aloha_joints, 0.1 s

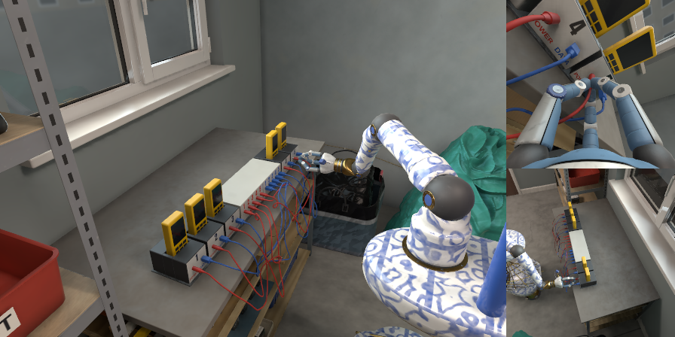R joints 54 74 -6 74 122 75 -90, 599 -448 805, 100 1 -4, 2 -87 50, 1, tips 0 -8 147, 7 3 147, -9 5 147. Torso joints 452. Base. Camera 133 868 1501, 42 -78 -47, -89 -46 -4
[0.934, 1.296, -0.104, 1.296, 2.122, 1.312, -1.571, 0.01, 0.000, -0.008, 0.147, 0.007, 0.003, 0.147, -0.009, 0.005, 0.147, 0.452, 0.000, 0.000, 0.000]

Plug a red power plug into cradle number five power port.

[0.924, 1.301, -0.099, 1.280, 2.127, 1.297, -1.567, 0.05, 0.000, 0.006, 0.139, -0.012, -0.007, 0.134, 0.010, -0.006, 0.134, 0.452, 0.000, 0.000, 0.001]
